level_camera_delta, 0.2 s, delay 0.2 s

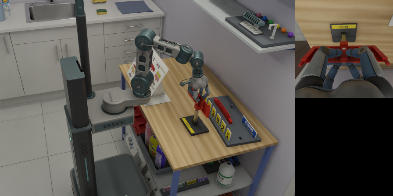R 341 1049 1399, 19 98 6, 44 -14 89, 19, tips 0 -20 157, 21 0 157, 0 18 156, -19 0 156. Base. Camera 2093, 2 61 79, 100 -4 0

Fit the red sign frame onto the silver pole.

R501505499500500502485t500511495i482497490m503490495r510497495 B500500500
